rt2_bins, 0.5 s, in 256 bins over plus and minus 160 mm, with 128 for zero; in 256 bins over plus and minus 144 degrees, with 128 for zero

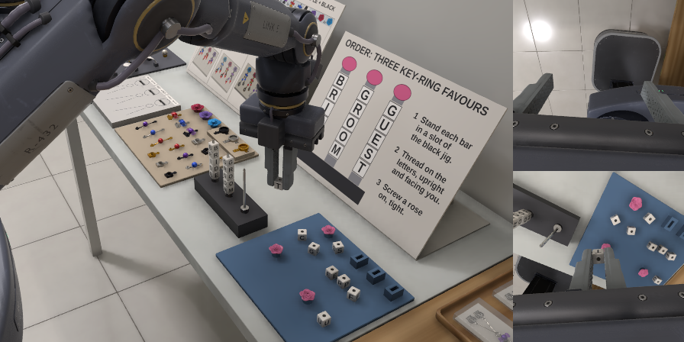R 564 -28 125, 1 0 -100, 62 -78 1, 13. L 262 217 230, 0 0 -100, 0 -100 0, 110. Base. Camera 230 -654 615, 35 75 -56, 91 -42 0

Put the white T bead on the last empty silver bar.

0 106 175 145 128 128 104 238 128 129 128 128 128 128 0 128 128 128
